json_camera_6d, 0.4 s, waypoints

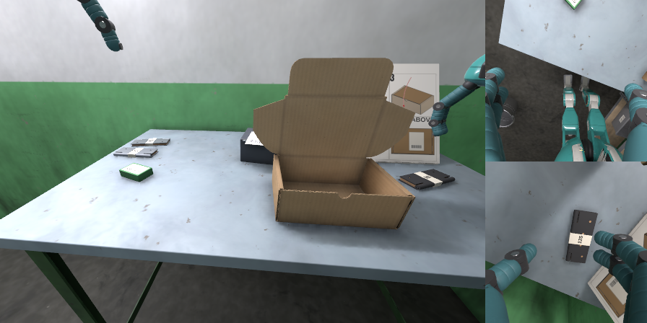R 444 -54 371, -2 88 47, -48 -42 77, 63, tips 0 -42 146, 12 38 147, -12 38 147. L -252 -161 243, 0 89 46, 97 -12 22, 126, tips 0 75 145, 12 -74 147, -12 -74 147. Base. Camera 269, 0 -88 -47
{"right": {"position": [0.444, -0.054, 0.371], "rotation": [-0.878, 0.209, -0.431, -0.478, -0.419, 0.772], "gripper": 0.063, "thumb": [0.000, -0.042, 0.146], "index": [0.012, 0.038, 0.147], "middle": [-0.012, 0.038, 0.147]}, "left": {"position": [-0.252, -0.161, 0.243], "rotation": [-0.249, -0.449, 0.858, 0.968, -0.118, 0.219], "gripper": 0.126, "thumb": [0.000, 0.075, 0.145], "index": [0.012, -0.074, 0.147], "middle": [-0.012, -0.074, 0.147]}, "base": [0.000, 0.000, 0.000]}

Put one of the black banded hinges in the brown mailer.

{"right": {"position": [0.447, -0.060, 0.424], "rotation": [-0.951, 0.135, -0.276, -0.307, -0.455, 0.836], "gripper": 0.068, "thumb": [0.000, -0.044, 0.145], "index": [0.012, 0.042, 0.146], "middle": [-0.012, 0.042, 0.146]}, "left": {"position": [-0.253, -0.161, 0.243], "rotation": [-0.249, -0.450, 0.858, 0.968, -0.119, 0.219], "gripper": 0.126, "thumb": [0.000, 0.075, 0.145], "index": [0.012, -0.074, 0.147], "middle": [-0.012, -0.074, 0.147]}, "base": [0.000, 0.000, 0.000]}
